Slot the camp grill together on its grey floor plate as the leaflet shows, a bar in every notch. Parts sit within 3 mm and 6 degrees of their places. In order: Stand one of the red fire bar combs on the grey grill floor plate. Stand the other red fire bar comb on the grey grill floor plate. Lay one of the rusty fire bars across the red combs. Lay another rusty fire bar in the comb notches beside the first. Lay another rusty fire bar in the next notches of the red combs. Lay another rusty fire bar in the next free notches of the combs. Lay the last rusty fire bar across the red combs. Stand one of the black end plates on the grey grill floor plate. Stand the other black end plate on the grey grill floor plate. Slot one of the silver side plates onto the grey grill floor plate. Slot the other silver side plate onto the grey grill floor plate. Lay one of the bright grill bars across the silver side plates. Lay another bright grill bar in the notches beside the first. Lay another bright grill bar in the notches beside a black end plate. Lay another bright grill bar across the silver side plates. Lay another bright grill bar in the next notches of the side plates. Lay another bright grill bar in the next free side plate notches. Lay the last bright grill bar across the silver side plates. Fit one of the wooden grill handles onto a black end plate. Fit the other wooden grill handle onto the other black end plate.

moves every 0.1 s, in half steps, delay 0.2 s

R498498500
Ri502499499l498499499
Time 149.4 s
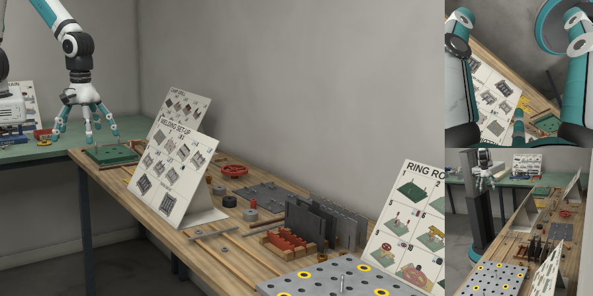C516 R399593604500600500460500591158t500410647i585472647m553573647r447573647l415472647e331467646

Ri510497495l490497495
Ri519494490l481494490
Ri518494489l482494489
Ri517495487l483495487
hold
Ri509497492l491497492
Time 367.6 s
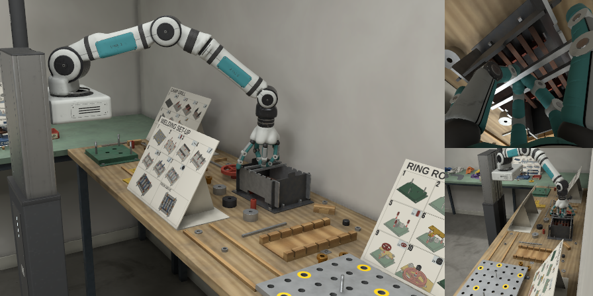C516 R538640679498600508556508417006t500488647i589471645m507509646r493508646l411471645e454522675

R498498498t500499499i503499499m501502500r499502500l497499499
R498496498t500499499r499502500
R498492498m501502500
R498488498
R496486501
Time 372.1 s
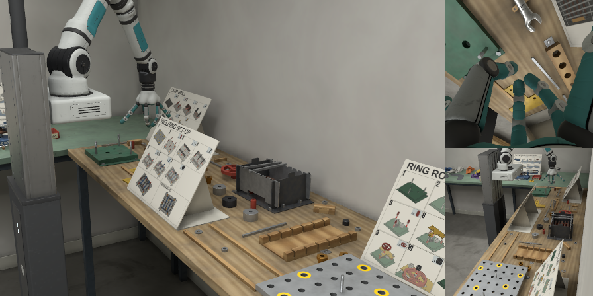C516 R416626788500600502553502415016t500484647i613464629m509513646r491512646l388464630e391483730

R434496581
R434498581
R435498579500500500500
R435496579
R433496579500502500500
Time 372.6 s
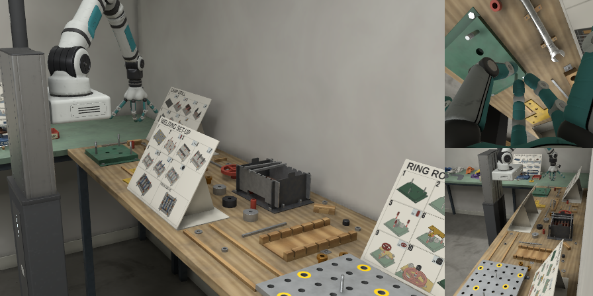C516 R397626813500600501553501415016t500484647i613464629m509513646r491512646l388464630e383491741

R433496579
R435498579
R435498579
R439496574
R446496565500500500500
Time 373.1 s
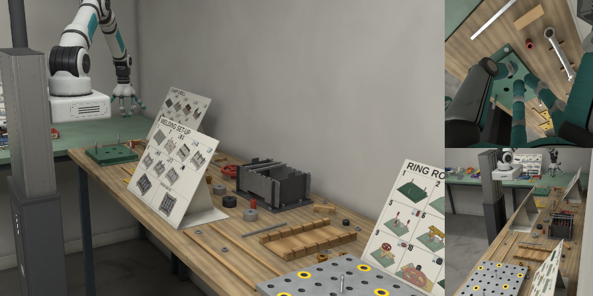C516 R379626836500600500552500415016t500484647i613464629m509513646r491512646l388464630e374504752

R458498550
R472498532
R486496514
hold
R499498496
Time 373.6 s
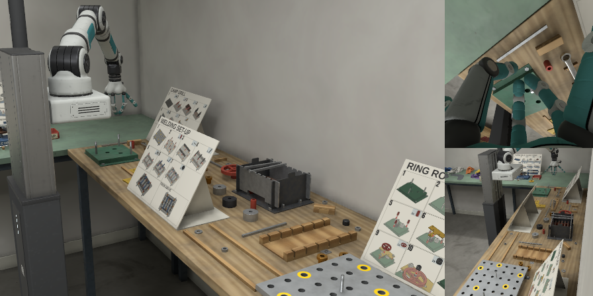C516 R370626848501600500552500415016t500484647i613463629m509513646r491512646l388464630e370515757

hold
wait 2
R501498496
R501498494
R501498494
hold
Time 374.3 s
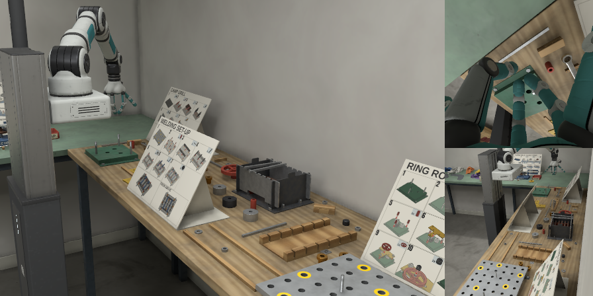C516 R370626848500600500552500415016t500484647i613464629m509513646r491512646l388464630e370514757

hold
R501512494
R501532490
R502552486500502500500
R504566485
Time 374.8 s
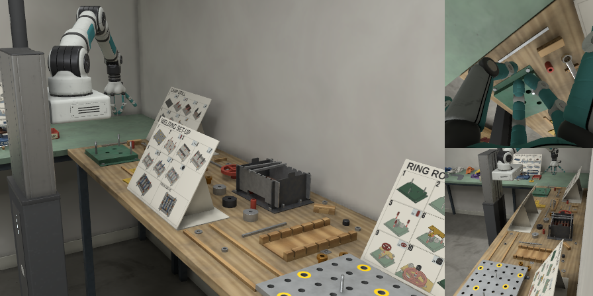C516 R370628847500600500552500415016t500484647i613463629m509513646r491512646l388464630e370516758

R504578485
R502584488
R501584492
R499578494
R499562496
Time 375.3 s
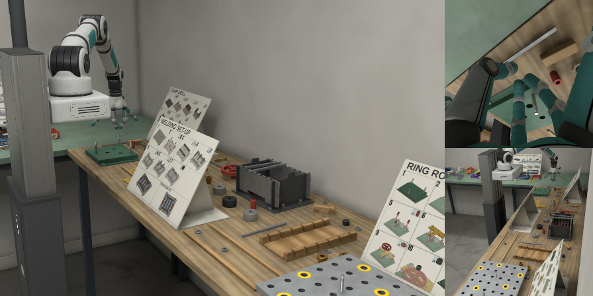C516 R371651845500600500551500414016t500484647i613463629m509513646r491512646l388464630e370528762

R500546498
R500532498
R499524496
hold
R499500496
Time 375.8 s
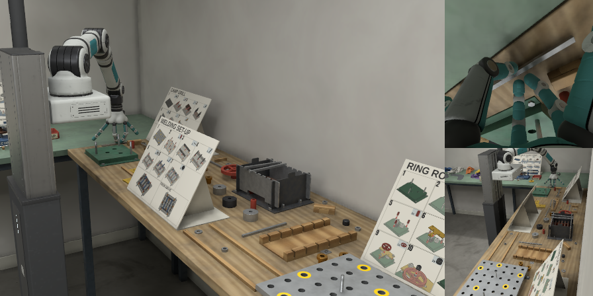C516 R371663845500600500551500414016t500484647i613463629m509513646r491512646l388464630e370538764

R499500496t500503500m498497500r502498500l499500499
Rt500505500m498496500r502497500
Rt500505500m497496500r502496500
Rt500505500m497496500r503496500
Rt500501500m500499500r501499500
